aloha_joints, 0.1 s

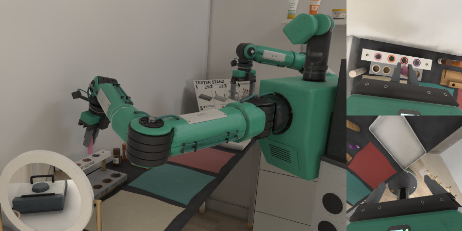R joints 108 37 -85 112 -71 99 -103, 486 -122 266, 0 0 -100, 0 -100 0, 110. L joints 91 99 -81 109 80 -84 38, 457 639 177, 30 17 -94, 48 -88 -1, 18. Torso joints 531. Base. Camera -581 1009 567, 79 -55 -26, -56 -83 3
[1.583, 1.721, -1.410, 1.898, 1.400, -1.462, 0.671, 0.16, 1.877, 0.648, -1.481, 1.963, -1.237, 1.724, -1.789, 1.00, 0.531, 0.000, 0.000, 0.000]

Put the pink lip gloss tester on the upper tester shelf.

[1.632, 1.763, -1.458, 1.818, 1.407, -1.443, 0.551, 0.00, 1.866, 0.649, -1.478, 1.967, -1.246, 1.724, -1.787, 1.00, 0.534, 0.000, 0.000, 0.000]
